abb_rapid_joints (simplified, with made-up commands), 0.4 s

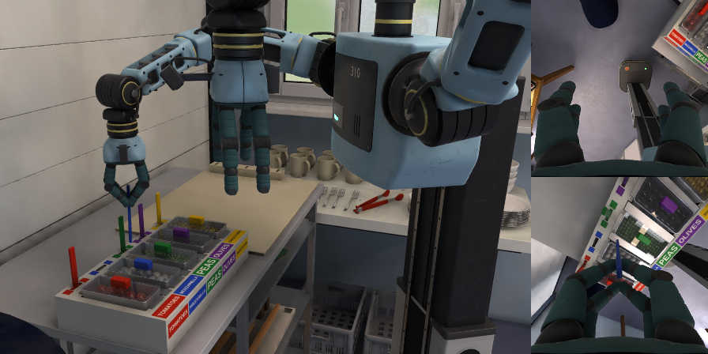R joints 106 39 -119 90 -77 72 44, 518 -202 239, -1 0 -100, -100 -3 1, 0, tips 19 -8 129, 19 7 130, -19 5 130, -19 -4 130. L joints -11 130 33 127 -48 80 -41, 347 221 428, 0 0 -100, 0 -100 0, 112, tips 19 66 131, 19 -66 131, -19 -66 131, -19 66 131. Torso joints 874. Base. Camera 437 831 619, -19 -93 -32, -98 20 1
T_ROB_R: MoveAbsJ [105.7,39.1,-118.9,89.7,-77.0,72.0,43.5], v10, fine, tool0;
T_ROB_R: g_MoveTo 0.0;
T_ROB_R: Set_thumb [18.5,-8.4,129.3];
T_ROB_R: Set_index [18.6,6.7,130.2];
T_ROB_R: Set_middle [-18.6,4.6,129.9];
T_ROB_R: Set_ring [-18.6,-4.5,129.8];
T_ROB_L: MoveAbsJ [-10.5,130.5,33.2,126.7,-47.6,79.8,-41.3], v10, fine, tool0;
T_ROB_L: g_MoveTo 111.7;
T_ROB_L: Set_thumb [18.6,66.1,131.0];
T_ROB_L: Set_index [18.6,-66.1,131.0];
T_ROB_L: Set_middle [-18.6,-66.1,131.0];
T_ROB_L: Set_ring [-18.6,66.1,131.0];
Set_torso [873.5];
Set_base [0.0,0.0,0.0];

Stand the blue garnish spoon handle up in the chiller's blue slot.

T_ROB_R: MoveAbsJ [100.3,29.8,-117.9,71.8,-73.6,71.9,56.0], v200, fine, tool0;
T_ROB_R: Set_thumb [18.5,18.7,112.3];
T_ROB_R: Set_index [18.6,-35.3,90.3];
T_ROB_R: Set_middle [-18.6,-34.5,93.6];
T_ROB_R: Set_ring [-18.6,34.6,93.5];
Set_base [0.0,0.1,0.0];
